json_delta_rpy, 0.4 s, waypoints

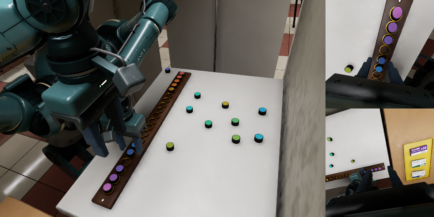R 400 -311 280, 0 0 -100, 0 -100 0, 44. L 294 -162 47, 0 -1 -100, -100 -5 0, 44. Base. Camera 607 -492 532, -38 67 -63, 91 40 -12

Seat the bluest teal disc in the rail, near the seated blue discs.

{"right": {"position": {"x": -0.1, "y": 0.2, "z": 0.0}}, "left": {"position": {"x": 126.0, "y": 66.4, "z": 16.1}, "rotation": {"roll": -5.2, "pitch": -2.4, "yaw": 26.1}}, "base": {"forward": -0.2, "left": 0.1, "turn_left": 0.0}}
